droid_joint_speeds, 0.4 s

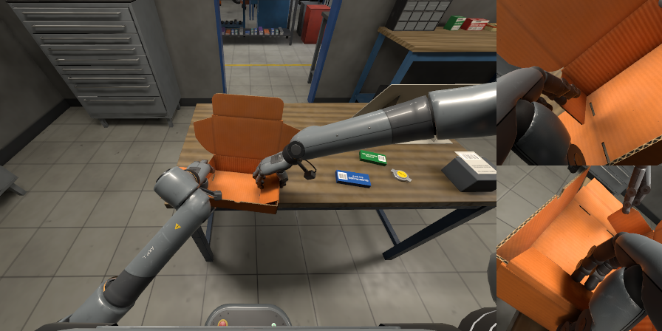R joints 99 57 -116 110 121 -23 -38, 510 -77 856, 1 -7 -100, 12 99 -7, 49, tips 17 13 123, 26 78 125, 6 79 123, -15 74 121. L joints 1 26 -33 129 -6 -79 38, 491 144 873, 14 3 -99, -99 6 -13, 96, tips 17 20 118, 29 -109 122, 6 -114 121, -19 -113 117. Torso joints 639. Base. Head 0 49. Camera 122 2 1392, 66 0 -75, 0 -100 0

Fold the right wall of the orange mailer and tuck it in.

[-0.07, 0.06, 0.06, 0.01, 0.02, 0.00, -0.09, 0.65, 0.000, 0.000, 0.000, 0.000, 0.000, 0.000, 0.000, 0.000, 0.000, 0.000, 0.000, 0.000, 0.00, 0.00, 0.00, 0.00, 0.00, 0.00, 0.00, 0.00, 0.000, 0.000, 0.000, 0.000, 0.000, 0.000, 0.000, 0.000, 0.000, 0.000, 0.000, 0.000, 0.000, 0.000, 0.000, 0.000, 0.00, 0.00]
